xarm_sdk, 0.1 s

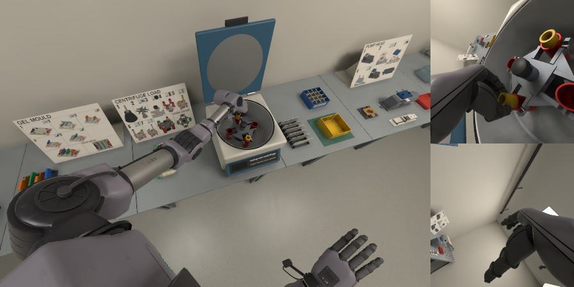R 414 -302 393, 87 -42 -24, 41 38 83, 96, tips 15 -12 123, 26 105 124, 5 106 125, -16 106 122, -40 102 103. L 706 316 180, 22 22 -95, -71 71 0, 22, tips 16 -27 124, 22 -65 126, 5 -63 125, -12 -43 56, -28 -40 51. Base. Camera 205 42 930, 32 29 -90, 68 -73 0
right.set_servo_cartesian([413.6, -301.5, 393.2, 106.2, 30.2, 72.3])
right.set_gripper_position(850)
right.move_thumb(15.0, -12.1, 123.1)
right.move_index(25.9, 105.4, 124.4)
right.move_middle(5.0, 106.4, 125.3)
right.move_ring(-16.1, 106.2, 121.7)
right.move_little(-39.7, 102.0, 103.2)
left.set_servo_cartesian([706.2, 316.1, 179.7, 179.8, 17.9, -135.1])
left.set_gripper_position(193)
left.move_thumb(15.7, -27.3, 124.0)
left.move_index(22.0, -65.0, 125.9)
left.move_middle(5.0, -63.2, 124.9)
left.move_ring(-11.8, -43.0, 55.8)
left.move_little(-27.8, -40.2, 50.6)
base.move(0.0, 0.0, 0.0)

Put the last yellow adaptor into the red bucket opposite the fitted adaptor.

right.set_servo_cartesian([413.8, -301.5, 393.3, 106.2, 30.2, 72.3])
right.move_ring(-16.1, 106.2, 121.8)
left.set_servo_cartesian([706.2, 316.1, 167.7, 179.9, 18.0, -135.1])
left.set_gripper_position(61)
left.move_thumb(16.7, -42.3, 120.0)
left.move_index(21.0, -55.5, 122.5)
left.move_middle(5.0, -58.5, 122.8)
left.move_ring(-11.6, -43.0, 55.8)
left.move_little(-27.3, -39.4, 51.1)
base.move(0.1, -0.1, 0.0)
